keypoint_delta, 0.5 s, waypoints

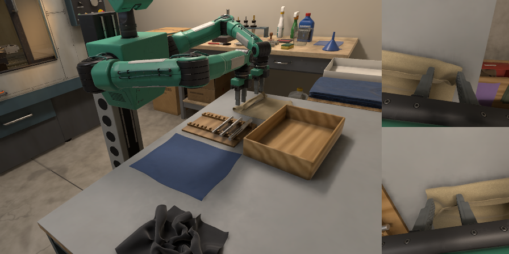R 210 472 1102, -1 100 -1, 68 1 73, 39. L 327 470 1229, 1 100 0, 68 -1 73, 40. Base. Camera 514, -3 48 88, 100 6 0

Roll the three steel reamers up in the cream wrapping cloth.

R499509501501499500501499500 L500509502499501499499500499 B500500500
